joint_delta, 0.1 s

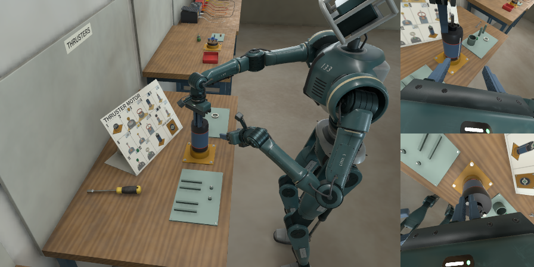R joints 82 -5 -86 36 -98 87 -11, 591 2 206, 0 1 -100, 79 -61 -1, 9. L joints 10 31 -20 120 -119 59 -28, 445 77 215, 44 -75 -50, -87 -50 -1, 75. Torso joints 478. Base. Camera 489 1115 990, 7 -80 -60, -100 -8 0

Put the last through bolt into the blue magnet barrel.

R498499502493498498604497 L501500500499500500500500 B500500500
